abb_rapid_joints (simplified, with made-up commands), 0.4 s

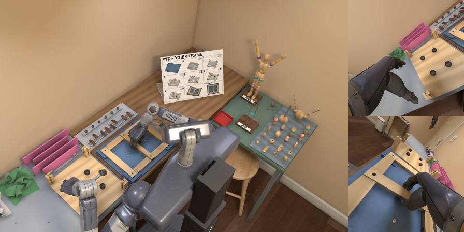R joints 57 53 -74 93 93 -83 -61, 430 -135 21, -2 15 -99, 1 99 15, 22, tips 15 28 124, 24 66 125, 7 66 125, -10 42 56, -22 42 51. L joints -99 -66 140 129 76 -112 27, 348 322 203, 0 0 -100, -100 0 0, 96, tips 15 12 123, 21 -106 124, 4 -106 125, -13 -107 122, -28 -104 102. Torso joints 500. Base. Camera -335 659 1571, 37 -54 -76, -76 -64 9
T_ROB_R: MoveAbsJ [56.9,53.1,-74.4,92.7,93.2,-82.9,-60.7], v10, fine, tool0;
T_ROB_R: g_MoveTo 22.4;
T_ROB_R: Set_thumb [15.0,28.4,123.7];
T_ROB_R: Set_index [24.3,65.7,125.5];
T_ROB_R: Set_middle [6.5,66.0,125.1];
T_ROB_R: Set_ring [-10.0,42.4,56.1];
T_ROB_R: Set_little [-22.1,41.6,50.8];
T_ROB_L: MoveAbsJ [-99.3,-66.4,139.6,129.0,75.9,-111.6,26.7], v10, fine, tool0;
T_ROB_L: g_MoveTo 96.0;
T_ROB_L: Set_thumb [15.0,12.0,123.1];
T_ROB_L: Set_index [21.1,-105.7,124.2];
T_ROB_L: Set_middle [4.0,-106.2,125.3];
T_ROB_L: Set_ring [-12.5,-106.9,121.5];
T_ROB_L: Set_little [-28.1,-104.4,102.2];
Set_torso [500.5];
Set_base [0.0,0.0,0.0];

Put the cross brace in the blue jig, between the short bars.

T_ROB_R: MoveAbsJ [53.8,56.8,-77.1,94.3,88.9,-82.2,-54.7], v40, fine, tool0;
T_ROB_R: g_MoveTo 7.9;
T_ROB_R: Set_thumb [17.9,49.1,116.8];
T_ROB_R: Set_index [22.4,53.1,121.6];
T_ROB_R: Set_middle [5.6,55.2,120.7];
T_ROB_R: Set_ring [-10.1,42.6,56.0];
T_ROB_R: Set_little [-21.5,41.7,51.4];
T_ROB_L: MoveAbsJ [-99.3,-66.5,139.7,128.9,75.9,-111.6,26.7], v10, fine, tool0;
